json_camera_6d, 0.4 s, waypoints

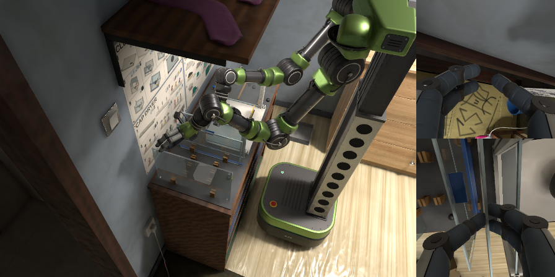R 51 -71 1474, 1 65 76, 38 -70 60, 0, tips 0 -6 144, 12 8 147, -12 8 146. L -170 34 1159, -83 56 -10, 8 28 96, 15, tips 0 16 145, 12 -15 146, -12 -15 146. Base. Camera 2105, 0 -65 -76
{"right": {"position": [0.051, -0.071, 1.474], "rotation": [-0.927, -0.280, 0.250, 0.376, -0.703, 0.604], "gripper": 0.000, "thumb": [0.000, -0.006, 0.144], "index": [0.012, 0.008, 0.147], "middle": [-0.012, 0.008, 0.146]}, "left": {"position": [-0.170, 0.034, 1.159], "rotation": [-0.559, -0.782, 0.276, 0.076, 0.282, 0.956], "gripper": 0.015, "thumb": [0.000, 0.016, 0.145], "index": [0.012, -0.015, 0.146], "middle": [-0.012, -0.015, 0.146]}, "base": [0.000, 0.000, 0.000]}

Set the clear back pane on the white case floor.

{"right": {"position": [0.051, -0.135, 1.402], "rotation": [-0.927, -0.281, 0.251, 0.376, -0.704, 0.602], "gripper": 0.000, "thumb": [0.000, 0.015, 0.132], "index": [0.012, -0.012, 0.137], "middle": [-0.012, -0.009, 0.138]}, "left": {"position": [-0.170, 0.033, 1.160], "rotation": [-0.559, -0.782, 0.275, 0.076, 0.282, 0.956], "gripper": 0.014, "thumb": [0.000, 0.016, 0.145], "index": [0.012, -0.015, 0.146], "middle": [-0.012, -0.015, 0.146]}, "base": [0.000, 0.000, 0.000]}
